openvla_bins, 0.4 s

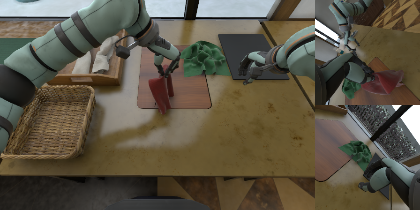R 271 -87 482, 0 53 85, 1 -85 53, 25, tips 13 20 104, 18 58 105, 3 58 105. L 27 -93 455, 0 53 85, -100 -3 2, 0, tips 12 -29 105, 19 -39 104, 3 -41 105. Base. Head 0 43. Camera 487, 0 -53 -85

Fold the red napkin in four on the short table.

128 128 128 128 128 128 80 128 128 128 128 128 128 128 128 128 128 128 128 128 128 128 0 128 128 128 128 128 128 128 128 128 128 128 128 128 128
